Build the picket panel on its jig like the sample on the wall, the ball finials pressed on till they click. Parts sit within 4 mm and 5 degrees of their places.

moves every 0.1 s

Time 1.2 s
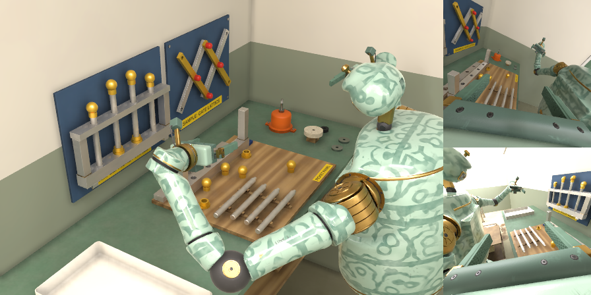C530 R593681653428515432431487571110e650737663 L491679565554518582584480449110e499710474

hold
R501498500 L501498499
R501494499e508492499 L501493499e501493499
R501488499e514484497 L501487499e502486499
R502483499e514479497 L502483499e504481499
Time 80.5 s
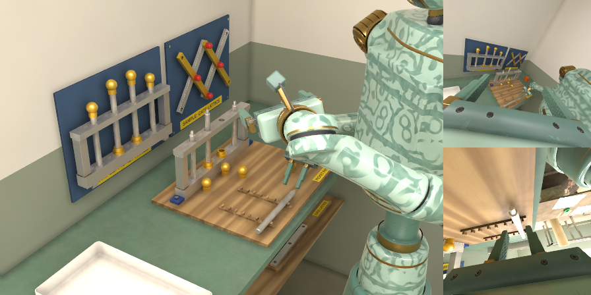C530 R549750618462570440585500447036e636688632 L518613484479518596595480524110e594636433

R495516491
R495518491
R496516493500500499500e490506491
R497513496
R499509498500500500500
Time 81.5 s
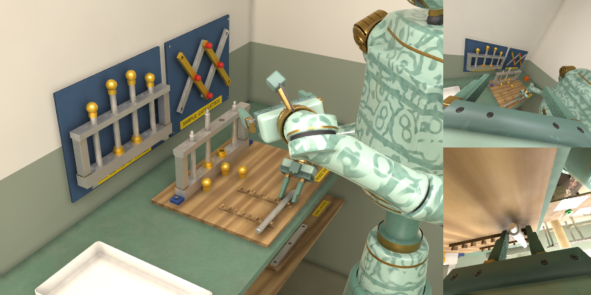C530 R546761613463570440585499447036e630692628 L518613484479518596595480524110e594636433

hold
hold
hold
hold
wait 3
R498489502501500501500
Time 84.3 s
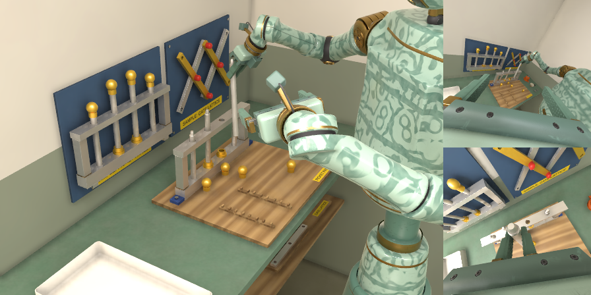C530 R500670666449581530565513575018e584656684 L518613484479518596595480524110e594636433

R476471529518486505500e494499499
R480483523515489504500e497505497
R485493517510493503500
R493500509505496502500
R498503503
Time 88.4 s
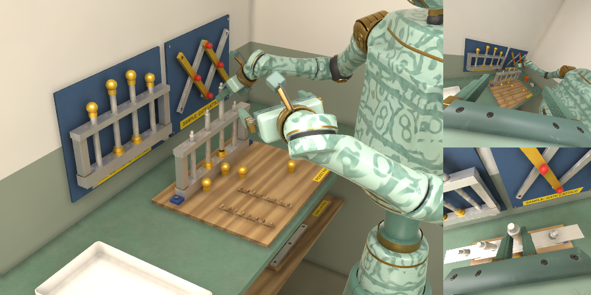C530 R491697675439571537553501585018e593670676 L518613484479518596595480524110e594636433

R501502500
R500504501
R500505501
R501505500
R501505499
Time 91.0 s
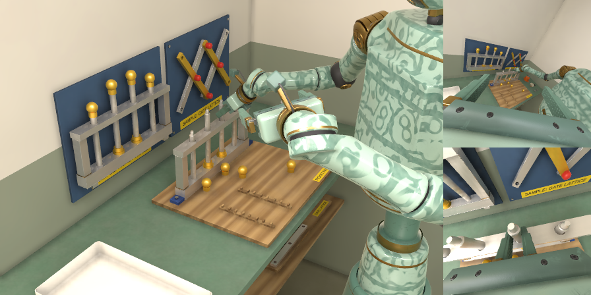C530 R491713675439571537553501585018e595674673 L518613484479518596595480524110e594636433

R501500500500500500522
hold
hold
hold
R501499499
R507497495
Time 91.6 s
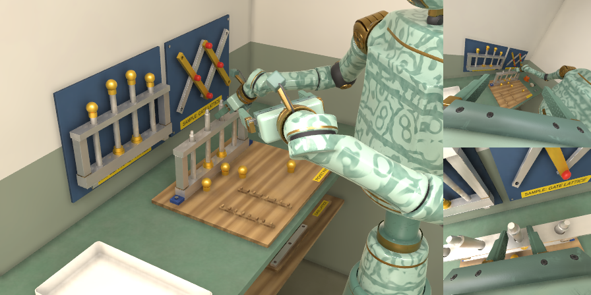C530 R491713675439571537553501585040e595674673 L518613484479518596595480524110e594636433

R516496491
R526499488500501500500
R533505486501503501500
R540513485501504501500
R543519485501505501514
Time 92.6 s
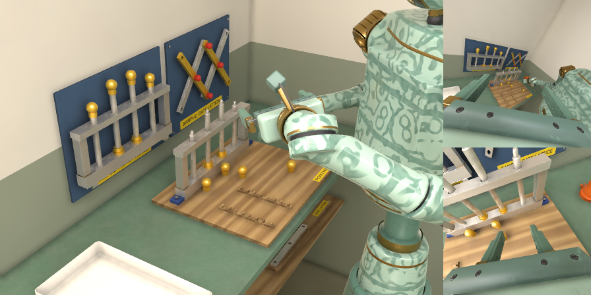C530 R533727662444568546565502576054e631678660 L518613484479518596595480524110e594636433

R546525491501505501500
R545526493501505500500
R542526496501505500500
R532525499500504501500
R522522501500503501500
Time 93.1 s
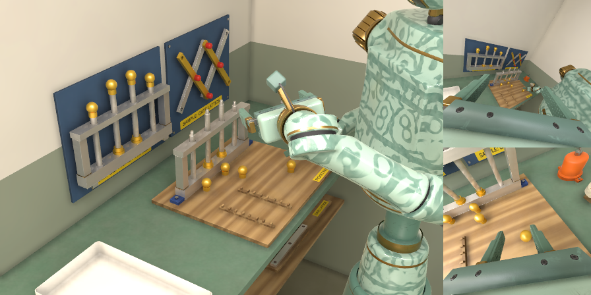C530 R555741659447567552571502570054e647674650 L518613484479518596595480524110e594636433

R511515502
R503509502
R500504501
R500502501
hold
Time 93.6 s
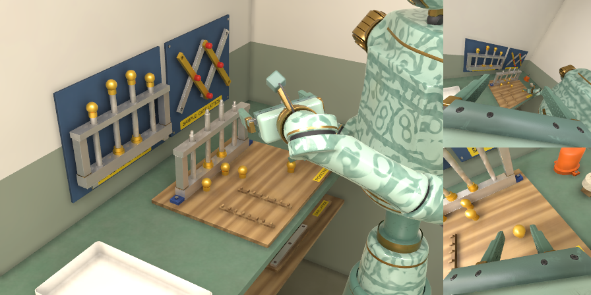C530 R558746660448567553572502569054e647674649 L518613484479518596595480524110e594636433

hold
hold
hold
R496506504500501500500
R493513508
R492517510
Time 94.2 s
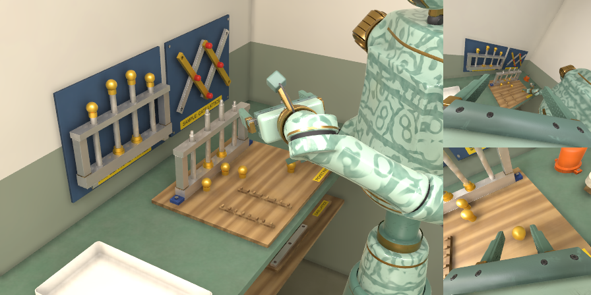C530 R556750662448567554573502568054e645676649 L518613484479518596595480524110e594636433

R492519509
R493518507
R496514504
R498509502
R499505501
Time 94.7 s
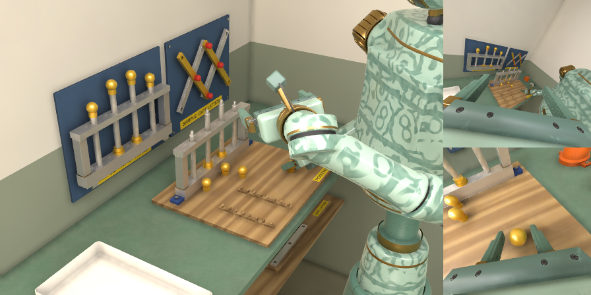C530 R553758665448567554573502568054e639680650 L518613484479518596595480524110e594636433

R500502501
hold
hold
R500500500500500499460
R500501500500500499460
R500500500500500500460
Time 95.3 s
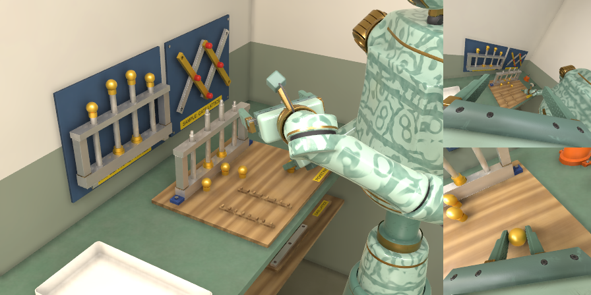C530 R553759665449567553573501568032e639680650 L518613484479518596595480524110e594636433

R501500500500500500490
R501500500500500500490
R501500500500500500490
hold
R500500500
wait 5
R499501501
hold
hold
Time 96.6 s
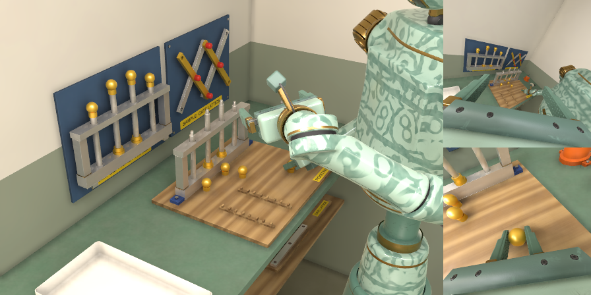C530 R553759665448567553573501568031e639680650 L518613483479518596595480524110e594636433

hold
R498490501
R495478503
R490468506500499500500
R486462509500498500500
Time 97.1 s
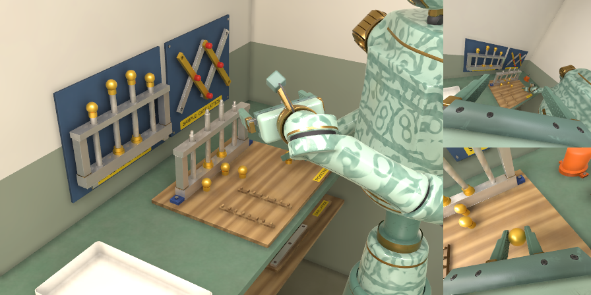C530 R551750666448567553572501569031e640677653 L518613484479518596595480524110e594636433

R480459512500498500500
R475459516500497500500
R472460517500497500500
R471461517500497501500
R470463518500497501500
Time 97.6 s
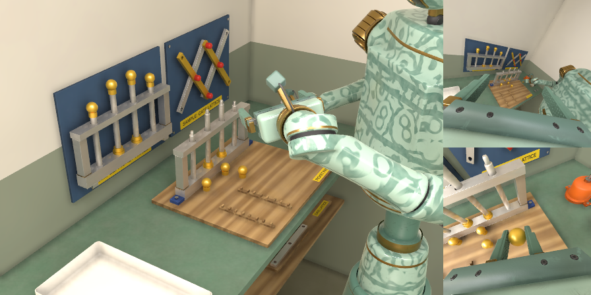C530 R536726675445567549568502573031e634671665 L518613484479518596595480524110e594636433

R469463520501497500500
R468465520501497500500
R467466520500497500500
R466467521500497500500
R465469521500497501500
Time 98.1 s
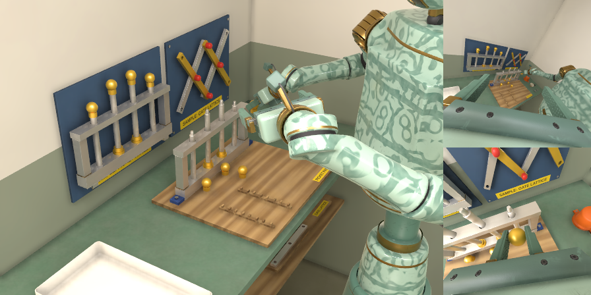C530 R517708686442567546563501577031e620664679 L518613484479518596595480524110e594636433

R465475522500497501500
R467481521500498500500
R473488517500498500500
R481496513
R489500507
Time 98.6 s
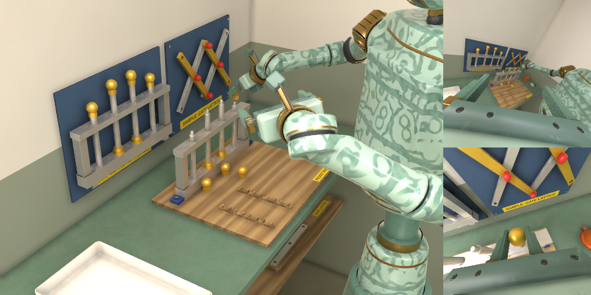C530 R502701696441567544561501580031e606656686 L518613484479518596595480524110e594636433

R497502502
R500502500
hold
hold
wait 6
R501500500
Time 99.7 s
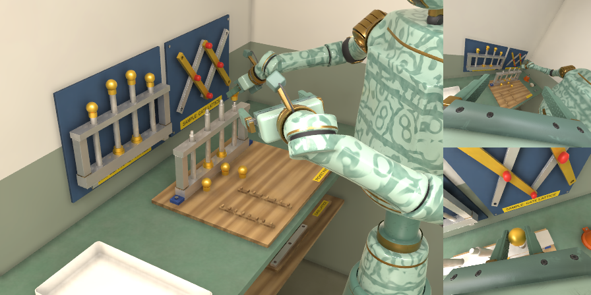C530 R502702696440567544560501580031e605656686 L518613484479518596595480524110e594636433

R502502500500500501500
R502504500499500501500
R501504500
R501504500
R500505499
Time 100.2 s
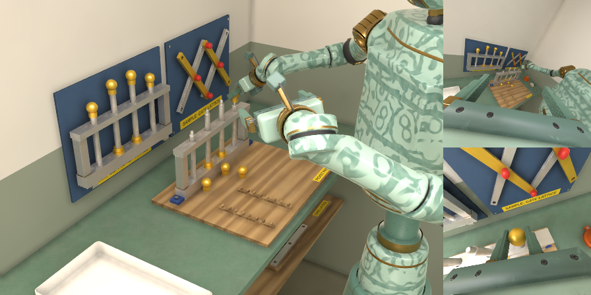C530 R502704696440567544561503580031e606657685 L518613484479518596595480524110e594636433

R500505499
R501505500
R501505500
R500505500
R500505500
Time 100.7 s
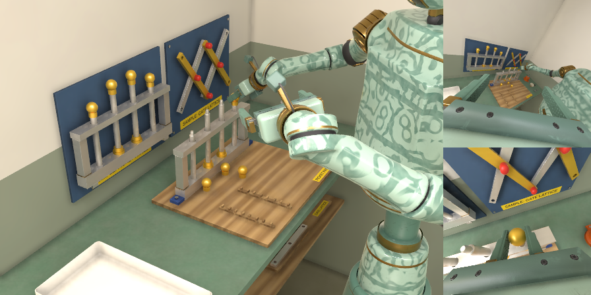C530 R502707696440567544561503580031e606658685 L518613484479518596595480524110e594636433

R500505500
R501506500
R501508501
R500511502
R500513502
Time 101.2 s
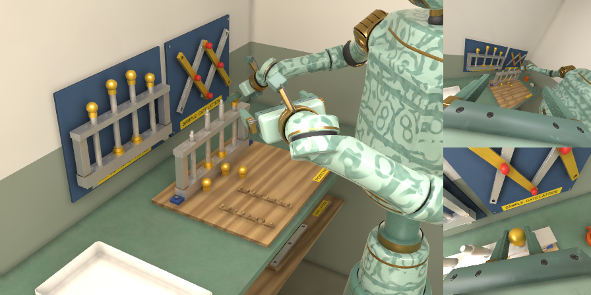C530 R502707695439566544560503580031e605659684 L518613483479518596595480524110e594636433

R500515502e500507496
R501516502e499507496
R501517502e499504498
Re498503499
hold
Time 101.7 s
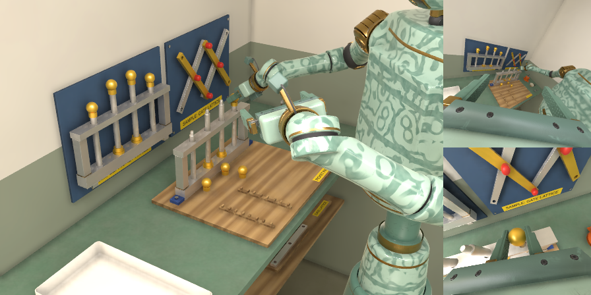C530 R502707695438565545560503580031e606661683 L518613483479518596595480524110e594636433

hold
hold
R502508502
R503502502498501497521
R501500502
hold
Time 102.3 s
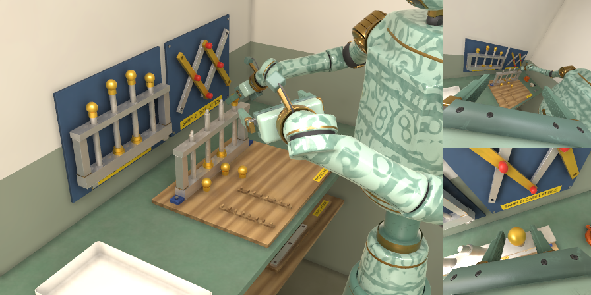C530 R502708696440567544561503579052e606660684 L517613484479518596595480524110e594636433

R501498499500500500500
R502497498
R503492497
R506487494
R511485485500498500500
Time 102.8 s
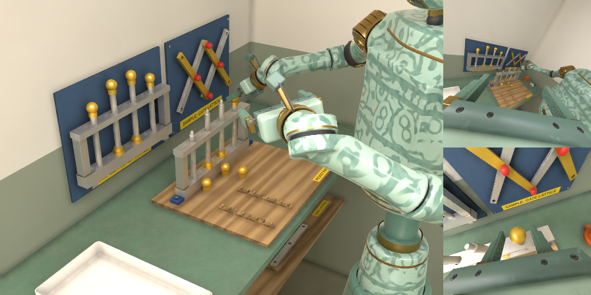C530 R504704694440567544561503579052e607659684 L518613484479518596595480524110e594636433

R515488475501497500500
R516498467501497501500
R515509461500496501500
R514519460500495500500
R513527461501494500500
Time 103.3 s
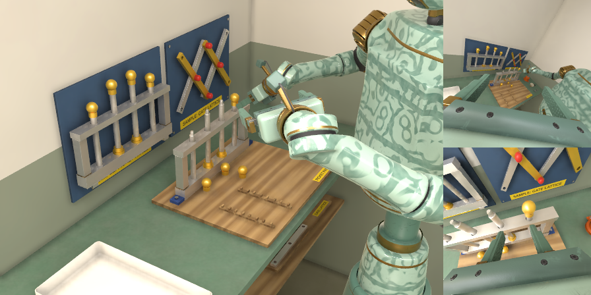C530 R512706676436566540555502583052e614663681 L518613484479518596595480524110e594636433

R511534463501494501500e509520482
R508537466500494501500e508521481
R506540470500494501500
R504543473501494501500
R502545477500494500500
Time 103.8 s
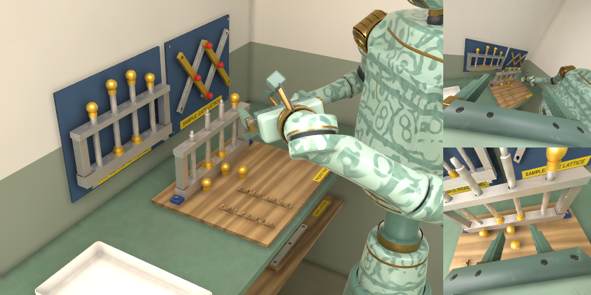C530 R516726658431564534546502589052e617674671 L518613484479518596595480524110e594636433

R500544482500495500500
R498538489500496501500
R496530493500497500500
R497519497
R498509500500499500500
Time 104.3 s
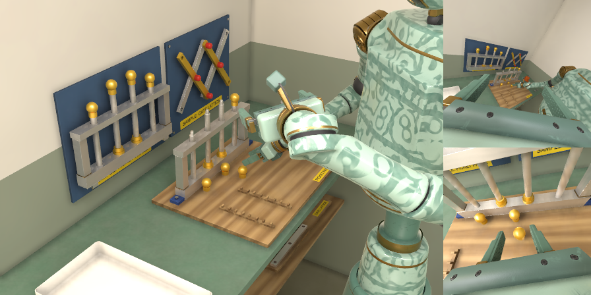C530 R515745652429564530540501592052e614681664 L518613484479518596595480524110e594636433

R499504501
hold
hold
R500500500
hold
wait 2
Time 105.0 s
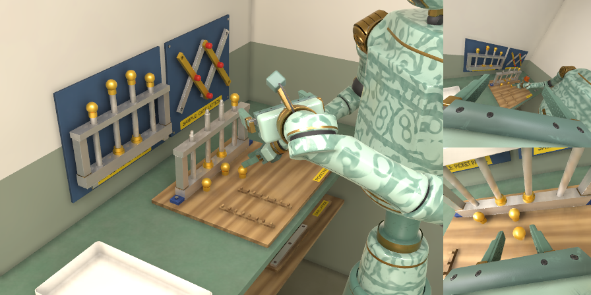C530 R515746652429563530539501592052e613681664 L518613484479518596595480524110e594636433

R496506502
R492513504
R490518505
R490520504
R492518503
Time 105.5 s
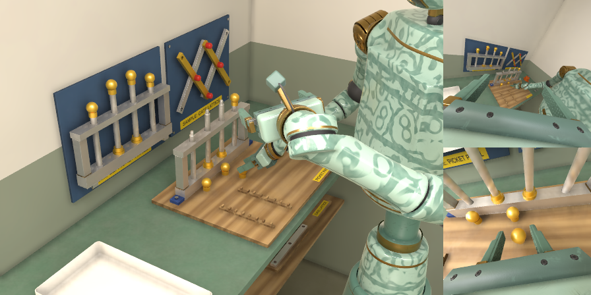C530 R510754654428563530539501592052e608684661 L518613484479518596595480524110e594636433

R496514502499500500500
R498509501
R499505501
hold
hold
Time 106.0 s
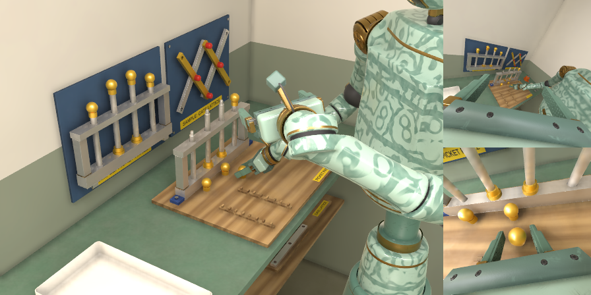C530 R509759654428564529539502592052e606685660 L518613484479518596595480524110e594636433

R500500500500500500460
R500500500500500500460
R500500500500500500460
R501500500500500500490
R501500500500500500490
R500500500500500500490
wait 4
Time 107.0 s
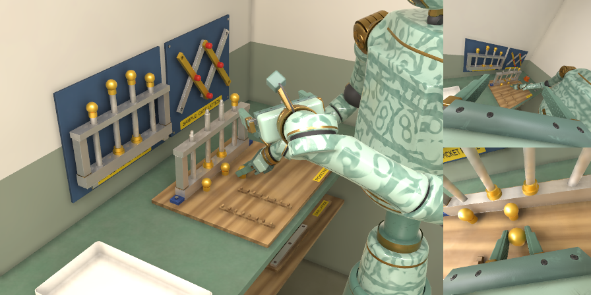C530 R509759654428564529539502592032e606685659 L518613484479518596595480524110e594636433

R500488501500501500500
R499475502
R498464503500501500500
R497456504500502500500
R495451506500503501500e504488514
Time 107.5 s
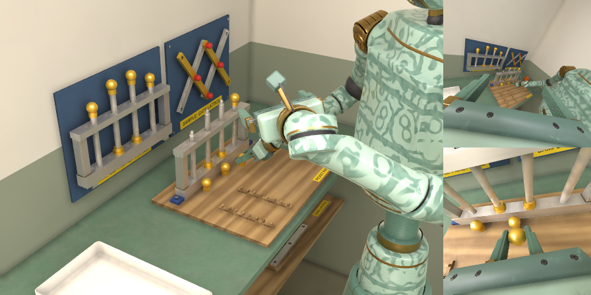C530 R508744656429564531541502591032e608680666 L518613484479518596595480524110e594636433

R493449508501503501500e502488513
R492448510501503500500e497487514
R491449512500503500500e494487514
R489450513500503500500
R487451515500504500500
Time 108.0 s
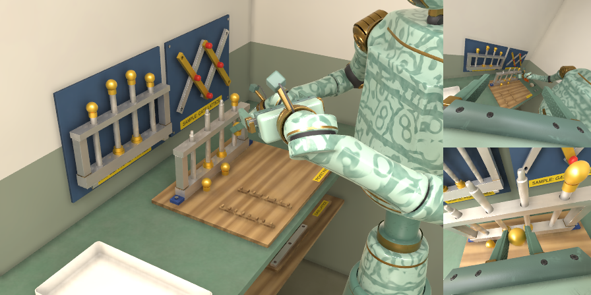C530 R504716661431564534546502589032e606673674 L518613484479518596595480524110e594636433

R486451517500504500500
R485454518500503500500
R482459521500503500500
R481467522500503500500
R483479520500503500500e485493505
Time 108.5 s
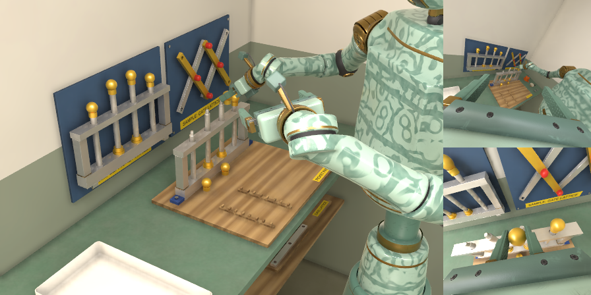C530 R494693672433564538551502586032e596665680 L518613484479518596595480524110e594636433

R487490516501502501500
R493497509501501501500
R498502503
R500503501
hold
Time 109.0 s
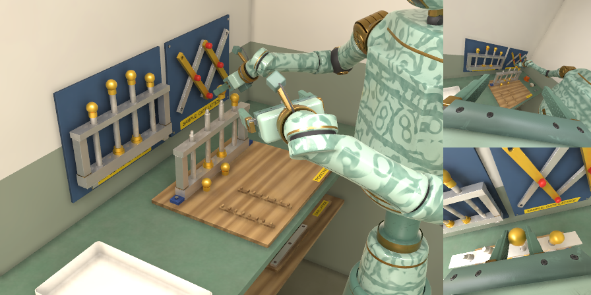C530 R490691676434563540553502585032e593664681 L518613484479518596595480524110e594636433

hold
hold
hold
R501501500
R501503500
R500504500
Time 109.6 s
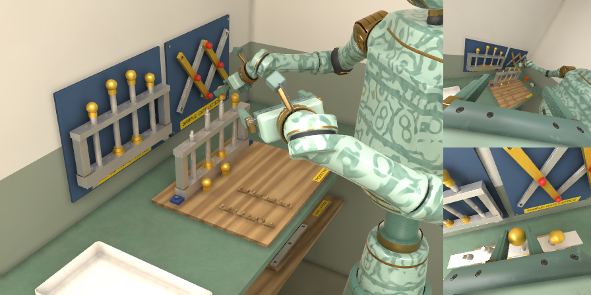C530 R490692676434563540553502585032e594664681 L518613484479518596595480524110e594636433

R500504500499500501500
R500505500
R501505501
R501505500
R500505500
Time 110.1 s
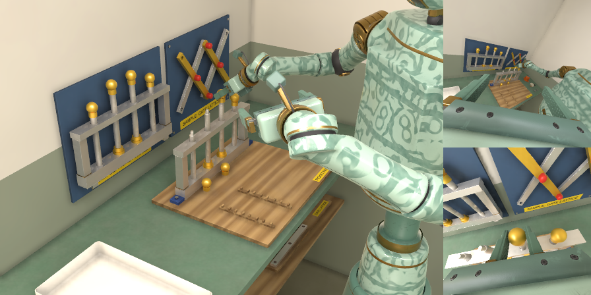C530 R490695676433563539553503585032e595665680 L518613484479518596595480524110e594636433

R500505500
R500504500
R501505500
R501505500
R500506500
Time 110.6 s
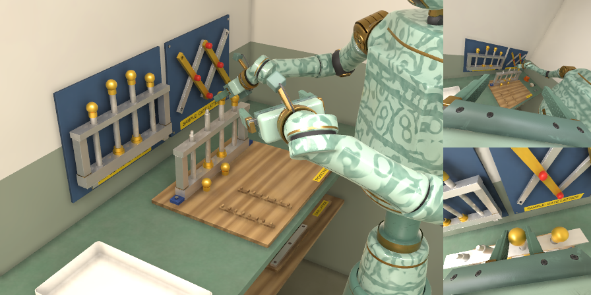C530 R490697676433563540553503585032e595666680 L518613483479518596595480524110e594636433

R500509500
R500511501
R500513501
R500515501
R500517501
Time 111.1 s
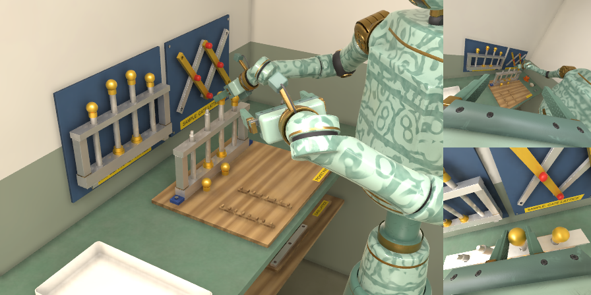C530 R490697676432561540553503585032e595666679 L518613483479518596595480524110e594636433

R500518502
hold
hold
R501509501
R501503501498501496520
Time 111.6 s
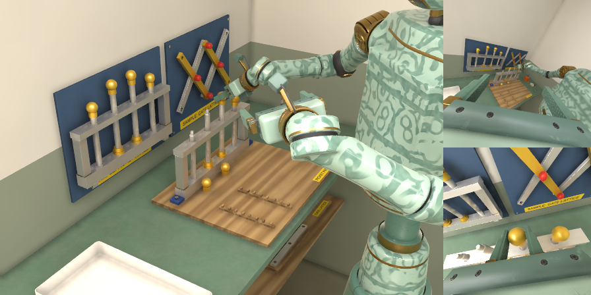C530 R491697676432562540553503585033e595666680 L518613483479518596595480524110e594636433

R500501501
R500498501500500499500
hold
R502497499
R504492497
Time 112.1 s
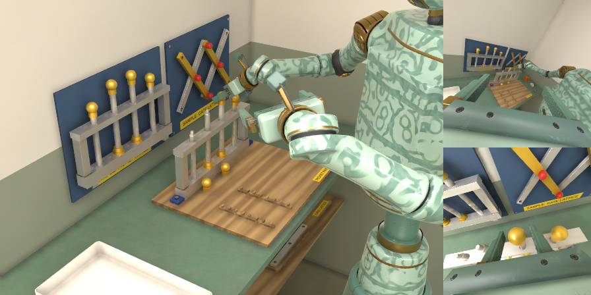C530 R491697676434563540553502585052e595666680 L518613483479518596595480524110e594636433

R507488494
R512491487
R516500480e511510493
R517517476501499501500e513516488
R515532475501499501503e513518486
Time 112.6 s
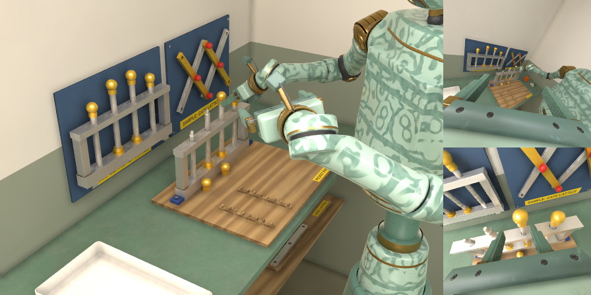C530 R498699667433562540553502585053e599669677 L518613484479518596595480524110e594636433

R511543478500499500500e511518485
R507549481500498500500e508517484
R505552485
R503553488500499500500
R500552491500499500500
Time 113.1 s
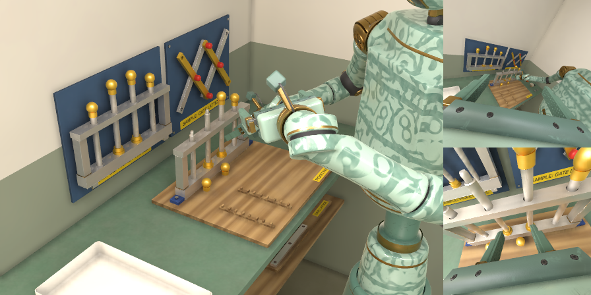C530 R501726658432562539551502586055e603679669 L518613484479518596595480524110e594636433

R498550493500498500500
R497544496
R496536499
R497522501
R498510501500500500500
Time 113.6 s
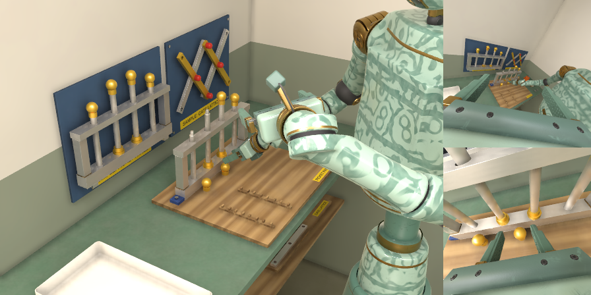C530 R499746656431562538550502587055e599684662 L518613484479518596595480524110e594636433

R499505502
hold
hold
hold
hold
R496507503
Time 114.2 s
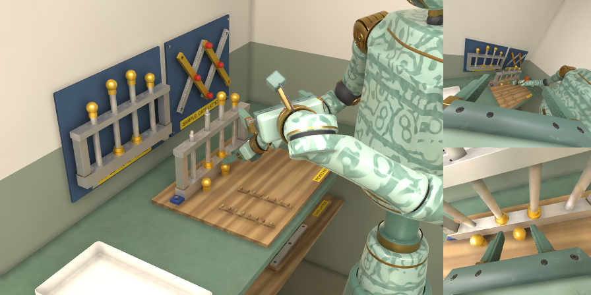C530 R499747657431562538550502587055e598684661 L518613484479518596595480524110e594636433

R493514505
R491518506
R491519506500499501500
R493518504
R496515503500500500500
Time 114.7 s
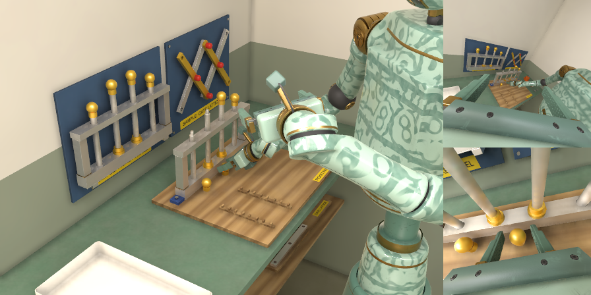C530 R494757660431561538549502587055e592686658 L518613484479518596595480524110e594636433

R498509502
R499504501
R500502500
R500501500
hold
hold
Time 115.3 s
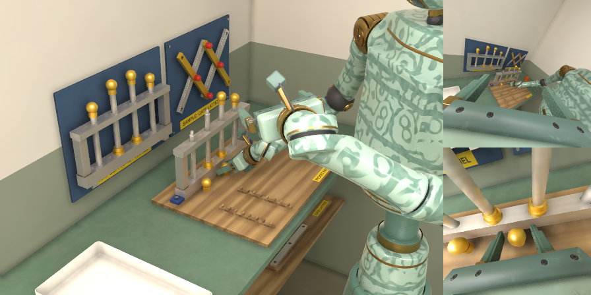C530 R493759660431561538549502587055e591687656 L518613484479518596595480524110e594636433

R501500500500500500460
R501500500500500500460
R500500500500500500460
hold
hold
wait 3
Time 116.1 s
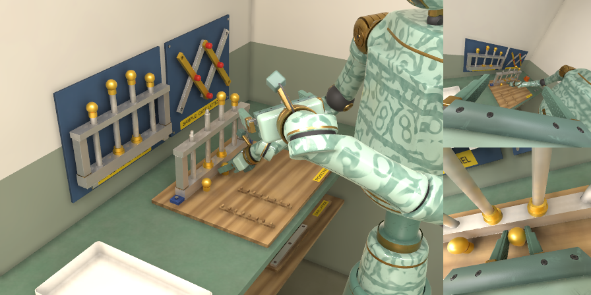C530 R493759660431561538549502587032e591687656 L518613484479518596595480524110e594636433

R501488499
R501476497500499500500
R500465493500498500500
R500457490500497500500
R498453486500496500500
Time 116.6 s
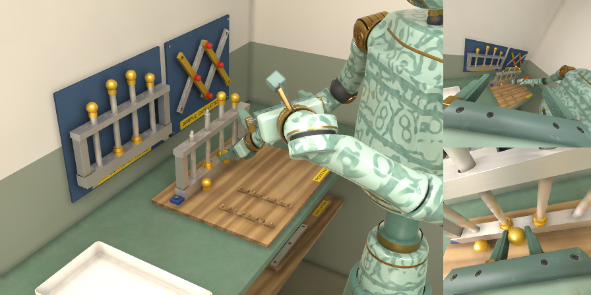C530 R494742656430562535546502589032e594683663 L518613484479518596595480524110e594636433

R495451483500496501500
R491450482500496501500e498493508
R488451482500496500500e492494505
R485452482500495500500e485495504
R482454482500495500500e480496501
